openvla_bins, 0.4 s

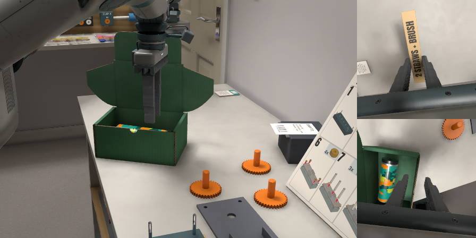R -64 -11 1042, -1 94 35, -22 34 -92, 40. L -30 -180 1503, -1 94 35, -96 9 -27, 27. Base. Camera 501, 1 -93 -36

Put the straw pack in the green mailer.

128 128 128 128 128 128 80 133 111 147 128 140 133 50 128 128 128
